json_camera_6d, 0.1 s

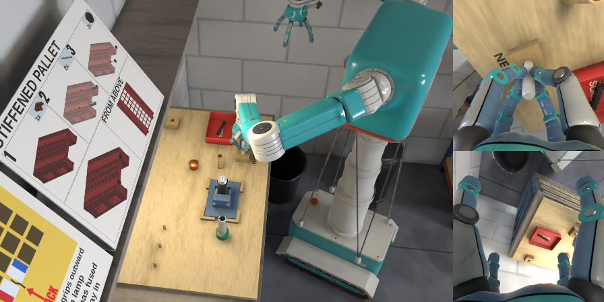R 249 -436 1771, 0 67 74, -49 65 -58, 126, tips 0 -73 123, 72 0 123, 0 72 123, -72 0 123. L 62 -19 1770, -1 67 74, -96 19 -19, 9, tips 0 12 123, 11 0 124, 0 -11 124, -11 0 124. Base. Camera 1388, 0 -67 -74
{"right": {"position": [0.249, -0.436, 1.771], "rotation": [0.873, 0.360, -0.329, -0.488, 0.651, -0.582], "gripper": 0.126, "thumb": [0.000, -0.073, 0.123], "index": [0.072, 0.000, 0.123], "middle": [0.000, 0.072, 0.123], "ring": [-0.072, 0.000, 0.123]}, "left": {"position": [0.062, -0.019, 1.770], "rotation": [0.270, 0.719, -0.641, -0.963, 0.193, -0.188], "gripper": 0.009, "thumb": [0.000, 0.012, 0.123], "index": [0.011, 0.000, 0.124], "middle": [0.000, -0.011, 0.124], "ring": [-0.011, 0.000, 0.124]}, "base": [0.000, 0.000, 0.000]}

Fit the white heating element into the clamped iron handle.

{"right": {"position": [0.249, -0.437, 1.771], "rotation": [0.873, 0.361, -0.328, -0.488, 0.651, -0.582], "gripper": 0.126, "thumb": [0.000, -0.073, 0.123], "index": [0.072, 0.000, 0.123], "middle": [0.000, 0.072, 0.123], "ring": [-0.072, 0.000, 0.123]}, "left": {"position": [0.063, -0.033, 1.753], "rotation": [0.270, 0.719, -0.641, -0.963, 0.194, -0.189], "gripper": 0.000, "thumb": [0.000, -0.017, 0.100], "index": [-0.028, 0.000, 0.085], "middle": [0.000, 0.027, 0.086], "ring": [0.028, 0.000, 0.085]}, "base": [0.000, 0.000, 0.000]}
